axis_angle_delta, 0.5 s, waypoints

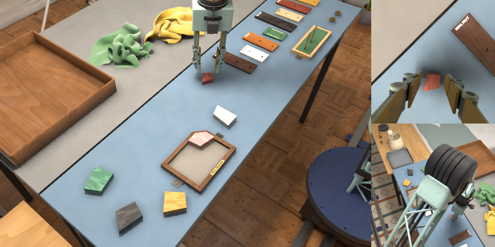R 689 316 60, 0 0 -100, -79 -61 0, 52. Camera 224 1064 799, 38 -51 -77, -80 -60 0

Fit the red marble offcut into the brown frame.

position: 0.0 0.0 -2.2; rotation: -0.74 -0.59 -0.33 0.4
